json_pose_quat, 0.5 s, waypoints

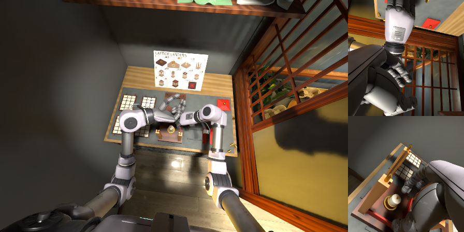R 433 -30 232, -2 2 -100, -4 100 2, 50, tips 15 15 124, 23 79 125, 5 80 125, -11 40 66, -27 38 59. L 473 17 490, 75 -61 27, 20 59 79, 26, tips 15 -27 124, 22 -68 125, 5 -68 125, -11 -40 66, -27 -37 59. Base. Camera 216 8 949, 36 5 -93, 13 -99 0
{"right": {"position": [0.433, -0.030, 0.232], "rotation": [0.010, 0.020, -1.000, -0.009], "gripper": 0.050, "thumb": [0.015, 0.015, 0.124], "index": [0.023, 0.079, 0.125], "middle": [0.005, 0.080, 0.125], "ring": [-0.011, 0.040, 0.066], "little": [-0.027, 0.038, 0.059]}, "left": {"position": [0.473, 0.017, 0.490], "rotation": [0.788, 0.441, 0.415, 0.108], "gripper": 0.026, "thumb": [0.015, -0.027, 0.124], "index": [0.022, -0.068, 0.125], "middle": [0.005, -0.068, 0.125], "ring": [-0.011, -0.040, 0.066], "little": [-0.027, -0.037, 0.059]}, "base": [0.000, 0.000, 0.000]}

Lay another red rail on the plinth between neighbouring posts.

{"right": {"position": [0.432, -0.130, 0.135], "rotation": [0.018, 0.031, -0.999, -0.005], "thumb": [0.015, 0.014, 0.124], "index": [0.024, 0.079, 0.125]}, "left": {"position": [0.469, 0.020, 0.467], "rotation": [0.645, 0.325, 0.690, -0.057], "index": [0.022, -0.068, 0.126], "middle": [0.005, -0.068, 0.126], "ring": [-0.012, -0.040, 0.066]}}
